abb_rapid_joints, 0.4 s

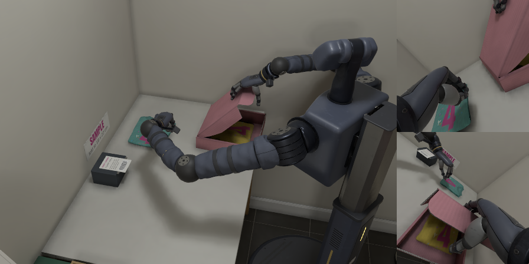R joints 76 44 -75 122 53 -70 48, 502 -69 229, 9 5 -100, 85 52 10, 96, tips 16 -10 123, 21 105 124, 4 106 125, -12 107 122, -28 105 102. L joints 58 41 -61 59 -56 49 114, 671 211 117, 15 -40 -90, -53 73 -42, 0, tips 15 -41 124, 21 -51 126, 4 -49 125, -12 -51 122, -28 -53 109. Torso joints 678. Base. Camera -474 1068 1264, 58 -51 -63, -66 -75 0
T_ROB_R: MoveAbsJ [75.8,43.6,-74.8,122.2,53.2,-70.1,48.0], vmax, fine, tool0;
T_ROB_R: g_MoveTo 96.0;
T_ROB_R: Set_thumb [15.5,-9.8,122.9];
T_ROB_R: Set_index [21.1,104.5,124.2];
T_ROB_R: Set_middle [3.9,106.2,124.8];
T_ROB_R: Set_ring [-12.4,107.2,121.5];
T_ROB_R: Set_little [-28.2,104.7,102.0];
T_ROB_L: MoveAbsJ [58.1,41.1,-60.8,59.4,-55.6,49.0,114.2], vmax, fine, tool0;
T_ROB_L: g_MoveTo 0.0;
T_ROB_L: Set_thumb [14.7,-41.0,124.0];
T_ROB_L: Set_index [21.2,-50.9,125.7];
T_ROB_L: Set_middle [4.1,-49.3,124.9];
T_ROB_L: Set_ring [-12.2,-50.9,122.0];
T_ROB_L: Set_little [-27.8,-53.0,109.2];
Set_torso [677.8];
Set_base [0.0,0.0,0.0];

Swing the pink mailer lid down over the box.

T_ROB_R: MoveAbsJ [75.2,43.8,-75.1,122.4,52.4,-69.7,48.0], vmax, fine, tool0;
T_ROB_R: g_MoveTo 84.5;
T_ROB_R: Set_thumb [15.4,-7.6,123.5];
T_ROB_R: Set_index [20.9,91.7,126.9];
T_ROB_R: Set_middle [3.9,101.6,126.1];
T_ROB_R: Set_ring [-12.4,106.8,121.8];
T_ROB_R: Set_little [-28.0,104.1,102.8];
T_ROB_L: MoveAbsJ [58.1,41.0,-60.8,59.2,-55.6,49.1,114.2], vmax, fine, tool0;
T_ROB_L: Set_thumb [15.0,-44.1,123.1];
T_ROB_L: Set_index [20.4,-47.8,124.6];
T_ROB_L: Set_middle [4.2,-48.8,124.7];
T_ROB_L: Set_ring [-12.2,-51.3,122.0];
T_ROB_L: Set_little [-27.8,-53.8,109.2];
Set_base [0.1,0.0,0.0];
